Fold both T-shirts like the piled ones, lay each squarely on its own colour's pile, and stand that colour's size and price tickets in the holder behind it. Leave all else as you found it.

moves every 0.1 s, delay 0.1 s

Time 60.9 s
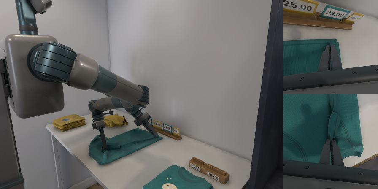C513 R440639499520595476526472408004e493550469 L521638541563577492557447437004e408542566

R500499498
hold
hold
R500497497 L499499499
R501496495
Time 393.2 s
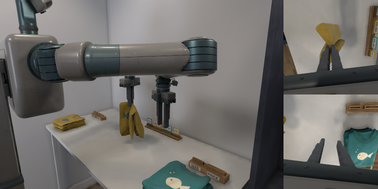C513 R523586460500600500553500415039e536501378 L478578523499600500567501575006e410498572

L484496513500487500500
L484495514500486500500
L484496514500486500500
L484495515500485500500
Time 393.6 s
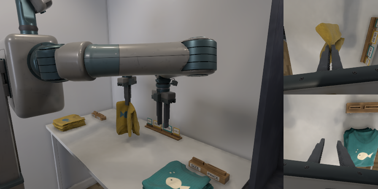C513 R523586460500600500553500415039e536501378 L474577527499600500557500582006e405497576

L483495515500485500500
L483495516500484500500
L482495516500484500500e482496510
L482495517500483500500e481495510
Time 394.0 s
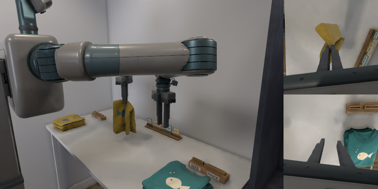C513 R523586460500600500553500415039e536501378 L469576532500600500542500591006e399496579

L482495517500483500500
L481495517500483500500
L481495518500483500500
L481494518501482500500
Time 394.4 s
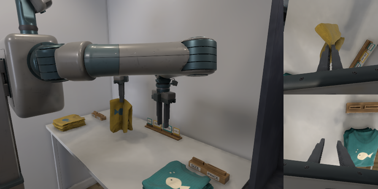C513 R523586460500600500553500415039e536501378 L463574537500600500524501597006e392495582

L480494518501482500500
L480495519501481500500
L480496520500481500500
L480496521500481500500
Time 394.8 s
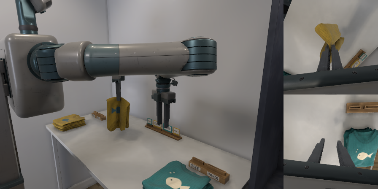C513 R523586460500600500553500415039e536501378 L457573542500600500505500600006e384494585

L480497522500481500500
L480497522500481500500
L480497522500480500500
L479497523500480500500e473497507
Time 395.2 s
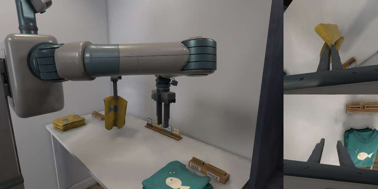C513 R523586460500600500553500415039e536501378 L451572549500600500484500599006e376494587

L479497523500480500500
L479497523501480500500
L479498523501479500500
L479498523500479500500
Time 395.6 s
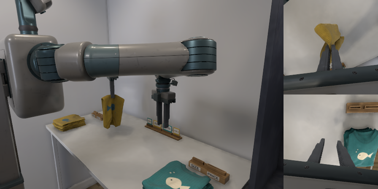C513 R523586460500600500553500415039e536501378 L444572557500600500460500592006e367493589

L479498523500479500500
L479497524500479500500
L479497524500479500500
L479497524500479500500
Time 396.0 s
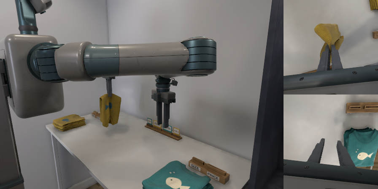C513 R523586460500600500553500415039e536501378 L438571564500600500442500582006e358494590

L480497522500480500500
L485498516501485500500
L491498509
hold
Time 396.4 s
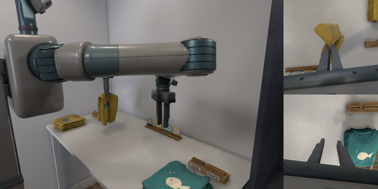C513 R523586460500600500553500415039e536501378 L433571570500600500429500570006e351494590

hold
L499499499
hold
hold
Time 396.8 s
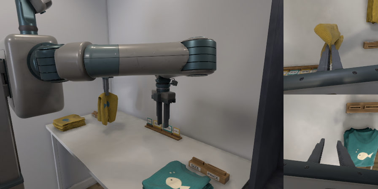C513 R523586460500600500553500415039e536501378 L433571570500600501428500570006e351494590

hold
hold
L499499498
hold
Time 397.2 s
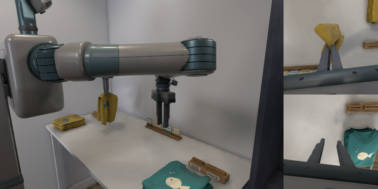C513 R523586460500600500553500415039e536501378 L433571570500600501428500570006e351494590

hold
hold
hold
hold
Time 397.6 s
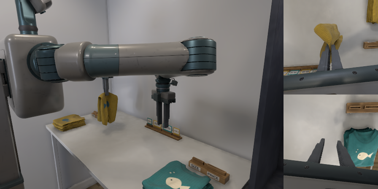C513 R523586460500600500553500415039e536501378 L433571569500600500428500570006e351494590

L493498507499493500500
L487498514500487500500e487497500
L481497521500482500500
L478498524500480500500
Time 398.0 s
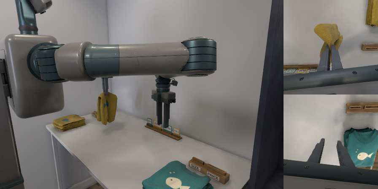C513 R523586460500600500553500415039e536501378 L430571573500600500422500562006e347494590

L477498526500479500500
L476499528500479500500
L476499528500479500500
L475499528501479500500
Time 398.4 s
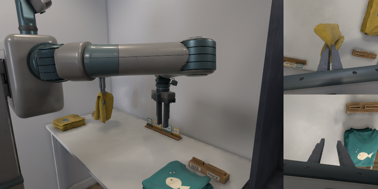C513 R523586460500600500553500415039e536501378 L422570581500600500410500543006e338495590

L475499528501479500500
L475498528501479500500
L475498527500479500500
L476499527500480501500
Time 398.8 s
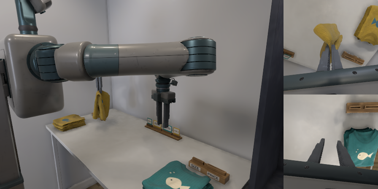C513 R523586460500600500553500415039e536501378 L414570590500600500402500521006e329496589

L476499526500480501500e482501497
L477499526500480500500e481499496
L477499526501481500500
L477499526501481500500
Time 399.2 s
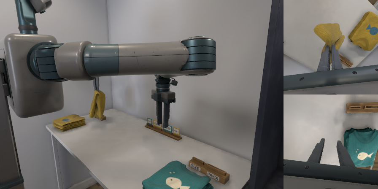C513 R523586460500600500553500415039e536501378 L407571598500600500400500500006e323496587

L478498525501481500500
L478498525500481500500
L478499524500482500500
L478499524500482500500
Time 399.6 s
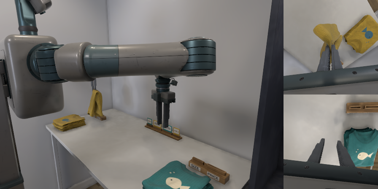C513 R523586460500600500553500415039e536501378 L400570606500600500402500479006e317497585

L478499524501483500500
L478499524501483499500
L478499525502484498500
L477500527503484497500
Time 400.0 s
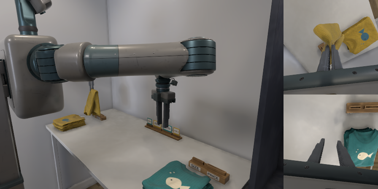C513 R523586460500600500553500415039e536501378 L393570614501600500408501462006e312498584

L476500528503485496500
L476500528503485495500
L477500527503485495500e482502493
L478500526504486496500e485501494
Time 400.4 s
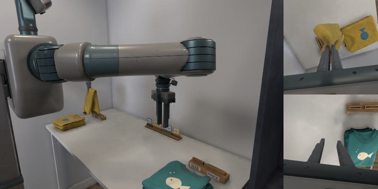C513 R523586460500600500553500415039e536501378 L385571623505600504415507447006e306500581

L478500525504486496500e486500494
L479500525504487496500
L479500524503487496500
L480500523503488496500
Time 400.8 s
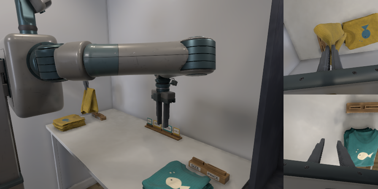C513 R523586460500600500553500415039e536501378 L378571631509599509424512436006e301500579

L480500522503488496500
L482499521503489496500
L487498515502492497500
hold
